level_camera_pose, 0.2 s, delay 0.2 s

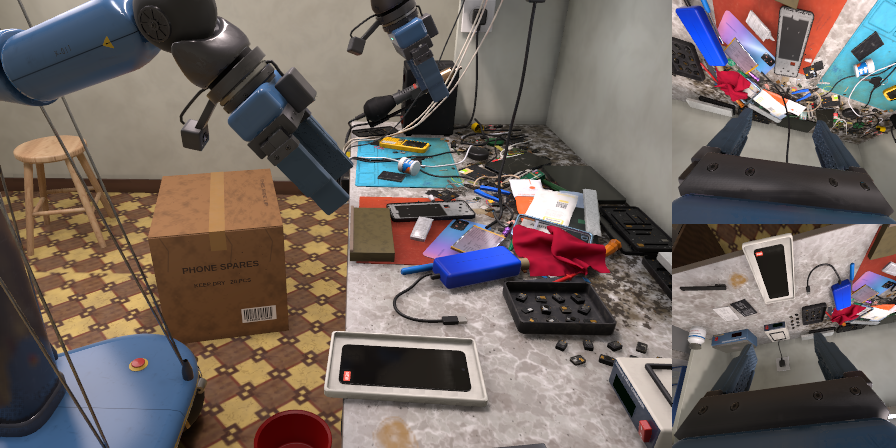R -2 223 520, 66 75 -5, 7 1 100, 80. L 170 225 946, 49 87 2, -8 3 100, 85. Camera 474, 0 47 88, 100 0 0
R500556380566575495507501600080 L542556486549587502492503600085

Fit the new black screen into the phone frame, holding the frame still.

R503553378583555492509500600076 L551556485556583502490504599085
